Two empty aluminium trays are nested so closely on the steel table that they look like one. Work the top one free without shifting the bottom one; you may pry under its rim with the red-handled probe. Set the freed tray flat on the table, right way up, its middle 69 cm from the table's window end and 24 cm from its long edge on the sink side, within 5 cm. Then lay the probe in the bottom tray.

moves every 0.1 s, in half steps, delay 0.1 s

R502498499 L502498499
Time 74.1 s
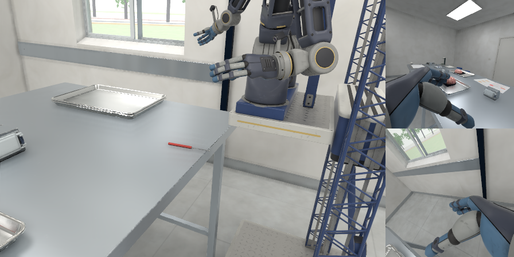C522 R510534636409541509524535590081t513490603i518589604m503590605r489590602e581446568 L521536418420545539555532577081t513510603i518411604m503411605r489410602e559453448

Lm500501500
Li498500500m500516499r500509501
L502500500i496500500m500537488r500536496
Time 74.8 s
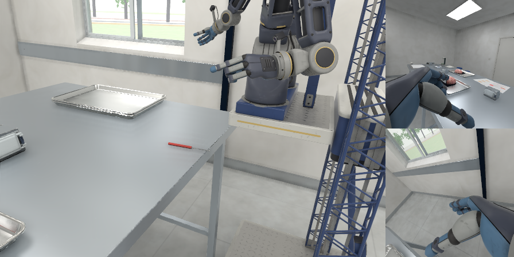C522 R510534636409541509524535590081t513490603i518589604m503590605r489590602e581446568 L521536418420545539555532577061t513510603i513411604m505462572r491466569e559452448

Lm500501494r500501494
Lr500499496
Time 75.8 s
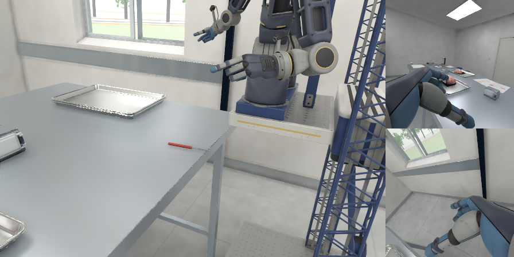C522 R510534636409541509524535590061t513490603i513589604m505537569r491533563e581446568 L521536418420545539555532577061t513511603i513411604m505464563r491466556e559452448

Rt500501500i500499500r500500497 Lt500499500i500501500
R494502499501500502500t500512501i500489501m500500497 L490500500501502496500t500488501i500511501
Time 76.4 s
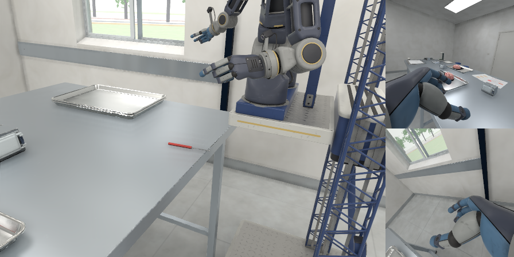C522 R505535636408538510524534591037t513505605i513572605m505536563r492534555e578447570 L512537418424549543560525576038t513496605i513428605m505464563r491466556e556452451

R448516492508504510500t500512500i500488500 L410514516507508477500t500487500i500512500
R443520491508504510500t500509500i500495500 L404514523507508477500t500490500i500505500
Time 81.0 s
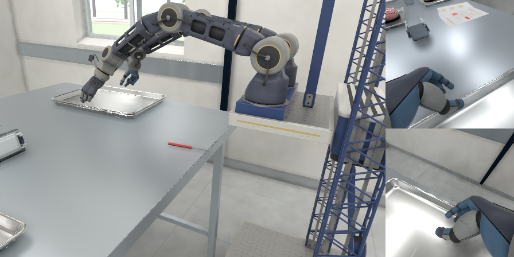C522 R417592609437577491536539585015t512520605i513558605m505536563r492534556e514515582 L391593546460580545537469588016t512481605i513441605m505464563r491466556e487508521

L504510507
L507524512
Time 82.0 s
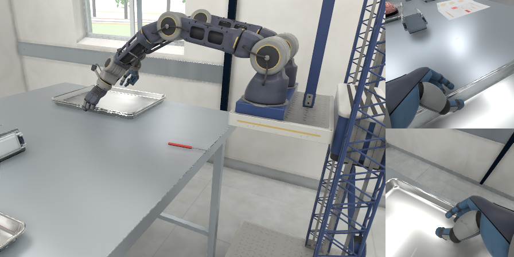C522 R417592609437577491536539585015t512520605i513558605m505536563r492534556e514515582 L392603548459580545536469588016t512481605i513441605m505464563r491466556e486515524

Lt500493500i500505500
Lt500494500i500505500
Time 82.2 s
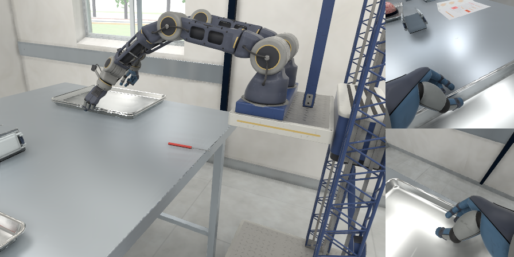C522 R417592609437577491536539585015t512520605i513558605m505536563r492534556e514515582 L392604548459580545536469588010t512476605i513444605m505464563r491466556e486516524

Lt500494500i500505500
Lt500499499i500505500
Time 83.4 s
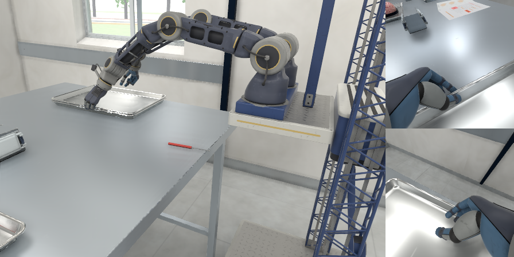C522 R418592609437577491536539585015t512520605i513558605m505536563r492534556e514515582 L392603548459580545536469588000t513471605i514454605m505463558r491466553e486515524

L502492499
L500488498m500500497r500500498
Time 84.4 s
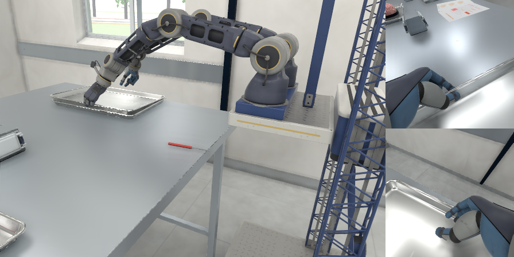C522 R417592609437577491536539585015t512520605i513558605m505536563r492534556e514515582 L391600547460580545537469588000t514466603i514455604m505462553r491465548e486513523

R502502500 L501482494500500500500t503470482i507531479
R502508500 L498472489502500499500
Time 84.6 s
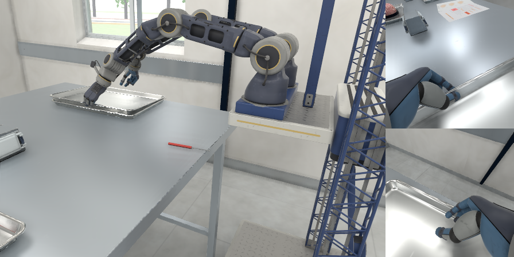C522 R417592609437577491536539585015t512520605i513558605m505536563r492534556e514515582 L392599547460580545537468588000t514466603i514455604m505462553r491464547e486513523

R502510500 L494468480504500499500i507531479
R500510500 L491470469507500497500
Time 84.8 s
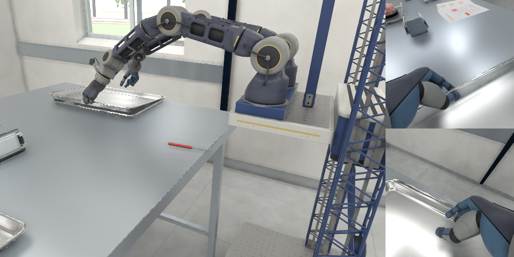C522 R417594609437577491536539585015t512520605i513558605m505536563r492534556e514516582 L391596546461579547536467587000t514466603i514455604m505462553r491464547e486511521

R500508500 L490480465507500497500
R502510500 L487488466504500499500
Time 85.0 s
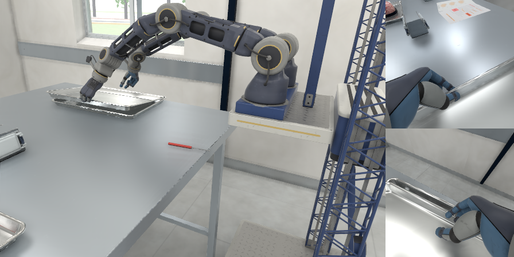C522 R417595609437577491536539585015t512520605i513558605m505536563r492534556e513517582 L389594542461578549536464586000t514466603i514456604m505462553r491464547e485508517

R502516500 L490494471504500499500
R502524500 L493496476
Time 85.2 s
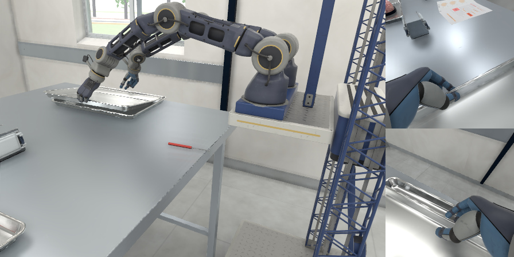C522 R417596609437577491536539585015t512520605i513558605m505536563r492534556e513518582 L388593540462578550536463586000t513466603i514456604m505462553r491464547e484508513

R502526499 L499496487
R502526499
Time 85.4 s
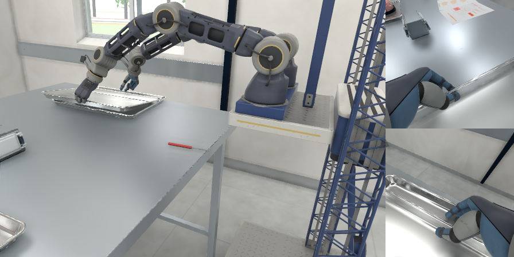C522 R417599609437577491536539585015t512520605i513558605m505536563r492534556e513520582 L387593537462577551536461585000t513466603i514456604m505462553r491464547e483508511

R502520500
R502514500 L502496499
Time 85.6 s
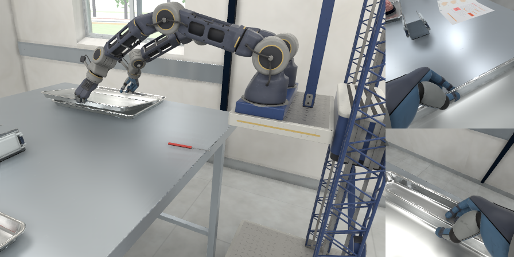C522 R417602609437577491536539585015t512520605i513558605m505536563r492534556e512523582 L387593537462577551536461585000t513466603i514456604m505462553r491464547e483508511

R504508499
hold
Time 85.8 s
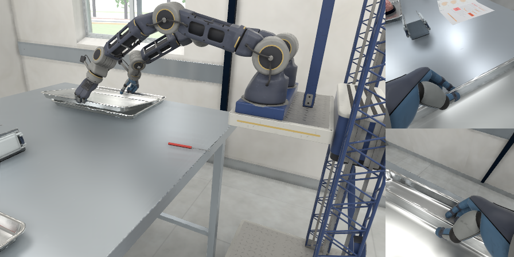C522 R417604609437577491536539585015t512520605i513558605m505536563r492534556e512524582 L387593537462577551536461585000t513466603i514456604m505462553r491464547e483508511

hold
Rt500507500i500495500
hold
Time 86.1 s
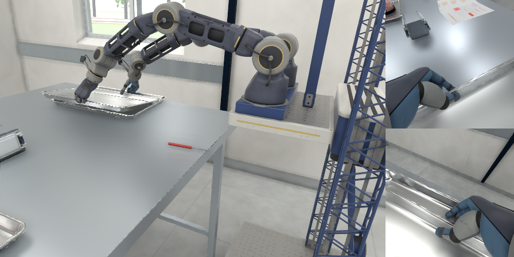C522 R417604609437577491536539585015t512520605i513558605m505536563r492534556e512524582 L387593537462577551536461585000t513466603i514456604m505462553r491464547e483508511

Rt500507500i500495500
Rt500506500i500495500
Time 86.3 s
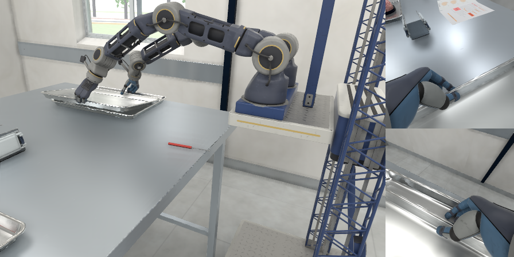C522 R417604609437577491536539585008t512525605i513555605m505536563r492534556e512524582 L387593537462577551536461585000t513466603i514456604m505462553r491464547e483508511

Rt500505500i500495500
Ri500495500
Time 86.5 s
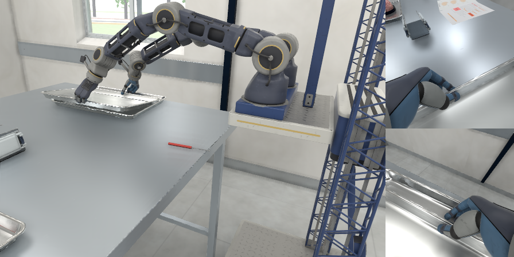C522 R417604609437577491536539585004t512528605i513553605m505536563r492534556e512524582 L387593537462577551536461585000t513466603i514456604m505462553r491464547e483508511

Rt501500499i501494500
Ri501494500
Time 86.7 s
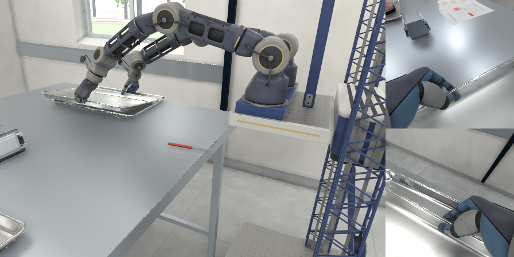C522 R417604609437577491536539585001t512529605i513550606m505536563r492534556e512524582 L387593537462577551536461585000t513466603i514456604m505462553r491464547e483508511

Rt500504499i500497499
Rt501518494i502486494m500500498r500500498
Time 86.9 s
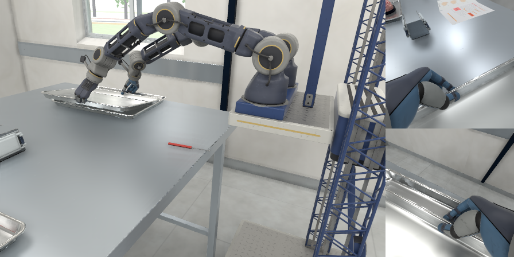C522 R417604609437577491536539585001t513528605i513547606m505536563r492534556e512524582 L387593537462577551536461585000t513466603i514456604m505462553r491464547e483508511

Rt503532486i505474485m500500497
Rt506539477i508467476r500500497
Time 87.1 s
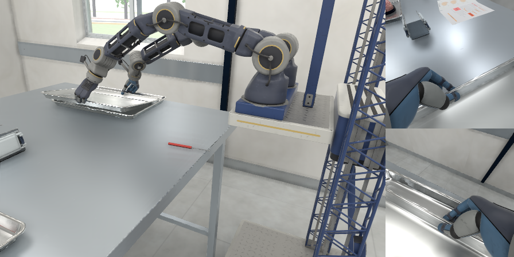C522 R417604609437577491536539585000t513530605i514546606m505536563r492534556e512524582 L387593537462577551536461585000t513466603i514456604m505462553r491464547e483508511

Rt505537478i508467477m500500497
Rm500500497r500500498
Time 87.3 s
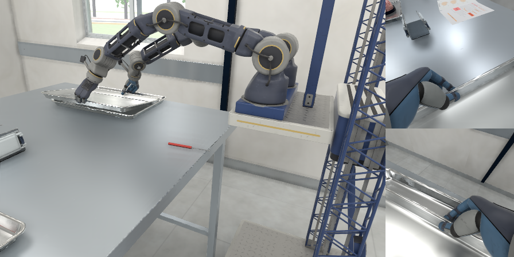C522 R417605609437577490536539585000t514533604i514546605m505537560r492534553e512524582 L387593537462577551536461585000t513466603i514456604m505462553r491464547e483508511

Rr500500498
R501496502502500500500m500500497r500500498
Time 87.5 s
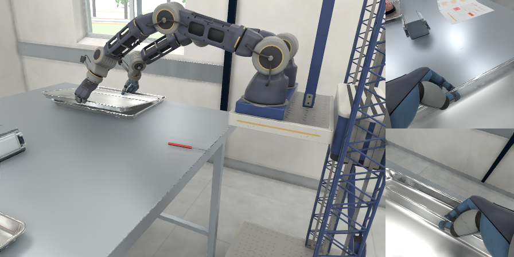C522 R417605609437577490536540585000t514533604i514546605m505537558r492534552e512524582 L387593537462577551536461585000t513466603i514456604m505462553r491464547e483508511

hold
R504492501m500500497r500500498 L501492496
R504480499 L501486494
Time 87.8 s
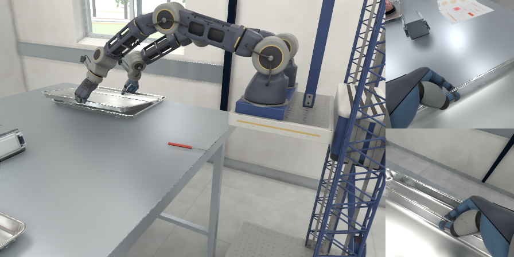C522 R417605609437577490535540585000t514533604i514546605m505537556r492534551e512524582 L387593537462577551536461585000t513466603i514456604m505462553r491464547e483508511

R505466497502500500500 L504478491502500500500
R508450492t503534479m500501498r500501498 L507476487501500502500
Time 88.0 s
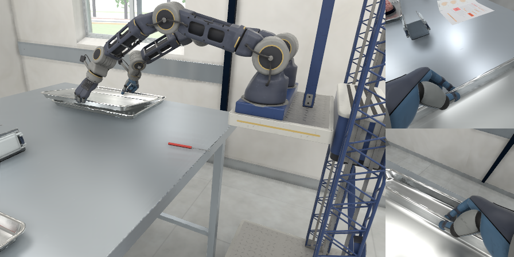C522 R417604609437577490535540585000t514533604i514546605m505537555r492534550e512523582 L387593537462577551536461585000t513466603i514456604m505462553r491464547e483508510

R510438484503500503500 L508480481
R518438469 L518482467501500502500e510468494
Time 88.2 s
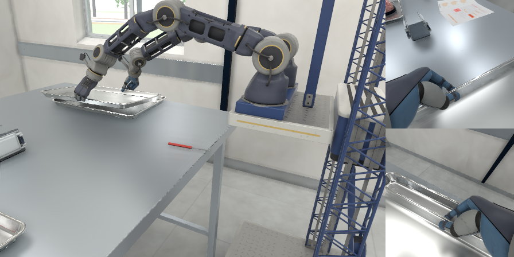C522 R417598608437577490535540585000t514533604i514545605m505537554r492534549e513518582 L388590536462577552536461585000t513466603i514456604m505462553r491464547e484505509

R528444453501500502500 L528486451501500504500
R539464437t503533480i508467477r500501499 L538488435
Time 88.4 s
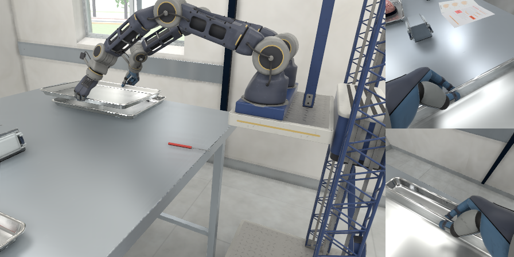C522 R419592605436576491534539585000t514534604i514545605m505538553r491535548e514511581 L389589532461576552536460584000t514466603i514456604m505462553r491464547e485501508

R547486423 L547494421
R551496413e504448448 L552496412498498500500
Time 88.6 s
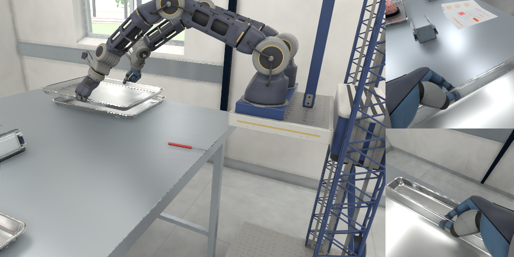C522 R423588598435575491534540585000t514534603i514545605m505538553r491535548e516502579 L393588526460575553537461584000t514466603i514456604m505462553r491464547e487496506

R554496412 L554496410
R555496408 L557496407
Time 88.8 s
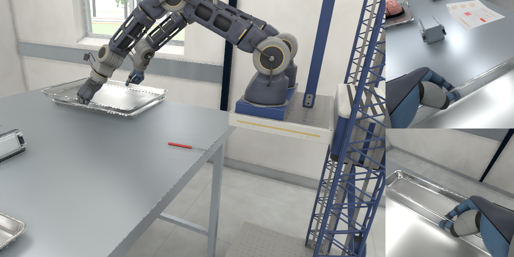C522 R428588588435575491534540585000t514534604i514545605m505538553r491536547e517496573 L398588516460575552537461584000t514466603i514456604m505462553r491464547e489490503

R557496409500500500500 L557496407
R556496410 L557496407
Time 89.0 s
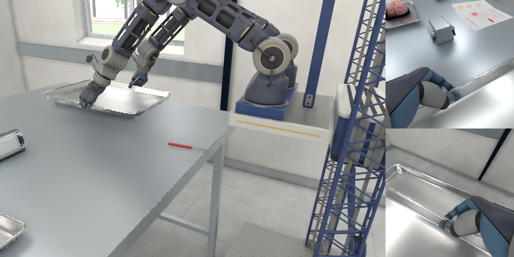C522 R434588578435575491534540585000t514534604i514545605m505538553r491536547e518491567 L404588506460575552537461584000t514466603i514456604m505462553r491464547e492485500

R554498410 L557496407498498500500
R554498410500500500500 L557496407
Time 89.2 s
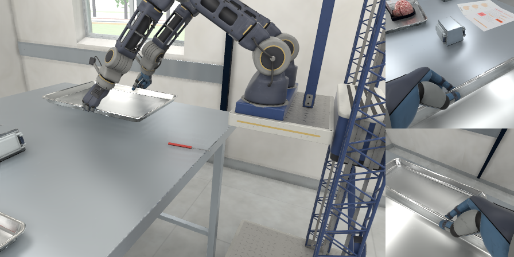C522 R438588570434575490533540585000t514534604i514545605m505538553r491536547e520486562 L409588498460575552537461584000t514466603i514456604m505462553r491464547e494482498

R554496410498500500500 L555496406498498501500e509484478
R554496410498500500500 L555498406
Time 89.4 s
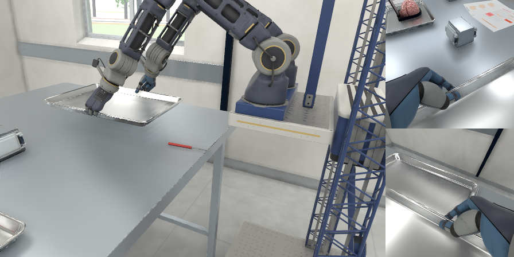C522 R445588557434575489532541585000t514534604i514545605m505538553r491536547e521483556 L417588485460576552536461585000t514466603i514456604m505462553r491464547e495479495

R552498410 L553496406498498501500
R549500407498500500500 L549496405
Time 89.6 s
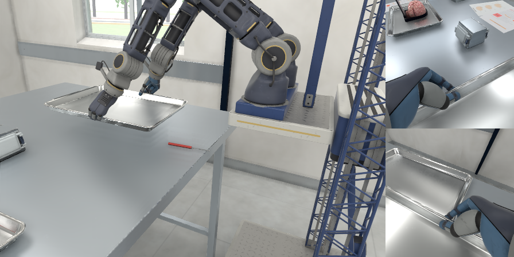C522 R451588547434574488532542585000t514534604i514545605m505538553r491536547e522481551 L422588475460576552536461585000t514466603i514456604m505462553r491464547e496478491

R543498403498500501500 L544498401
R538500402498500501500 L538500398498498501500e505502435
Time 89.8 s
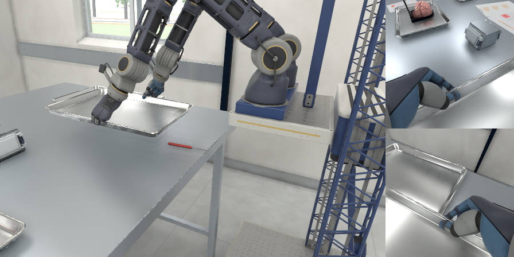C522 R456588537434574487532543585000t514534604i514545605m505538553r491536547e523480545 L428588464459576551536461585000t514466603i514456604m505462553r491464547e497477486

R532502401498500500500 L533502397
R522504398498500500500 L522502396t501470482i507531478
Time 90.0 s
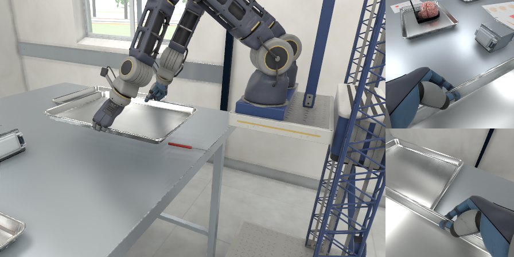C522 R460588525434573486531544584000t514534604i514545605m505538553r491536547e524480540 L432588453459576551535462585000t514466603i514456604m505462553r491464547e497477479

R514504396498500501500 L513502394
R504506396496500501500 L502504394496498501500
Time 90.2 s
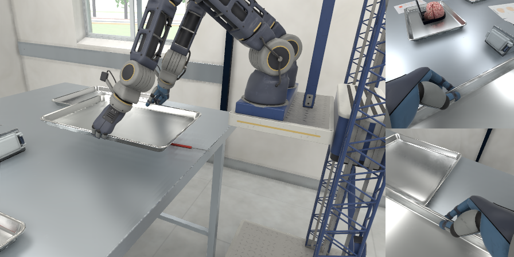C522 R462589517434573486531545584000t514534604i514545605m505538553r491536547e523482534 L434589444459576551535462585000t514466603i514456604m505462553r491464547e498478470

R491508397496498501500t502532481 L490506395
R478510400498498501500 L476508400
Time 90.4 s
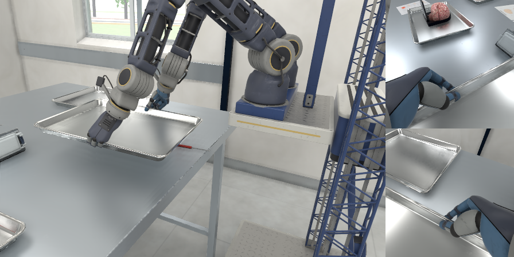C522 R462590502433573484531546583000t514534603i514544605m505538553r491536547e522485528 L434590429459576550535462586000t514466603i514456604m505462553r491464547e499480462

R471510405498500501500 L469508404498498501500
R469508413 L466508410
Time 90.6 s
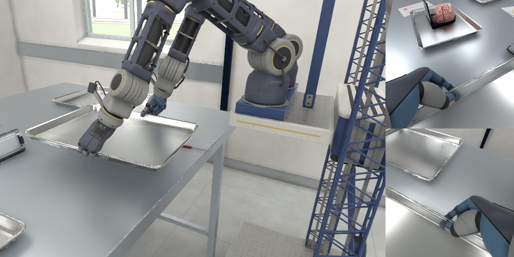C522 R461591494433572483530547583000t513534603i514545605m505538553r491536547e521491522 L433591421459576550535463586000t514466603i514456604m505462553r491464547e498485455

R469508421 L466508418
R471510430 L469510429
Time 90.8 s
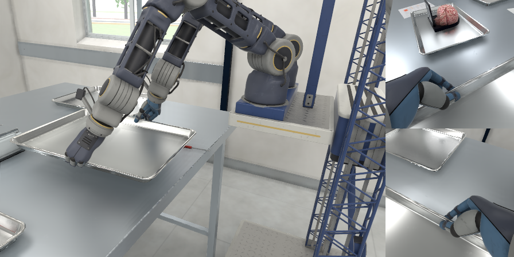C522 R456593481433572483531548582000t513534603i514544605m505538553r491536547e519498516 L428593408459576550535463586000t514466603i514456604m505462553r491464547e496492451

R475514441 L475512439497498503500
R482524455 L482522453
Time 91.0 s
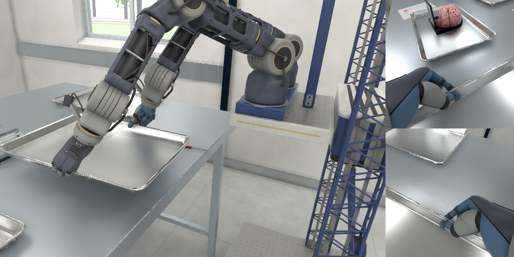C522 R452595473433572483531548582000t513534603i514544605m505538553r491536547e519505511 L424595400459576550535463586000t514466603i514456604m505462553r491464547e494499448

R489532469 L487532466
R496532483 L492532482
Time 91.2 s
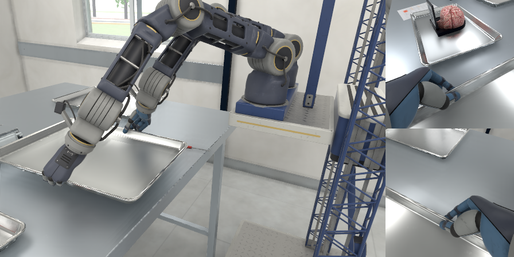C522 R450598467433572483531548582000t513534603i514544605m505538553r491536547e519512507 L422597394458576550535463586000t514466603i514456604m505462553r491464547e493505444

R499528494 L498528491
R500522498 L501522496
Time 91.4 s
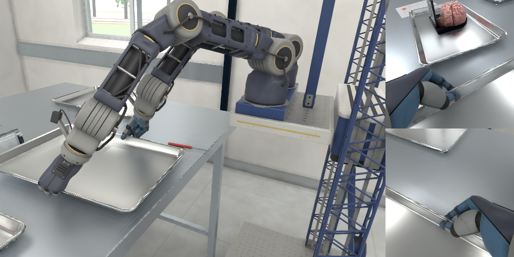C522 R449602465433572483531548582000t513534603i514544605m505538553r491536547e519517505 L421602392458576550535463586000t514466603i514456604m505462553r491464547e492510443

R502516500 L502516499
R503506503 L502506500498498501500
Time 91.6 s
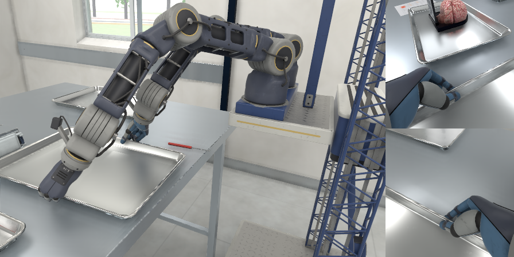C522 R449605464433572483530548582000t513534603i514544605m505538553r491536547e519520504 L421605391458576549535463586000t514466603i514456604m505462553r491464547e492513442

hold
hold
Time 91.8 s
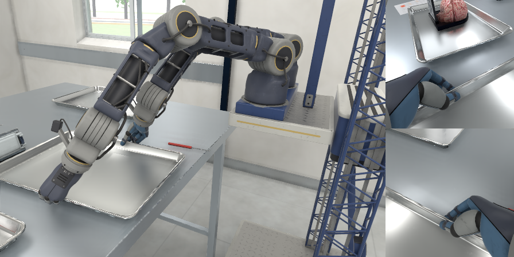C522 R448606464433572482530548582000t513534604i514544604m505538553r491536547e519521504 L421606391458576549535463586000t514467603i514456604m505462553r491463546e492513441

R504500501t502526487i506474484 L500498502500500500500t500476488i505525485
Rt500509497i502490496 Lt500491497i502509496
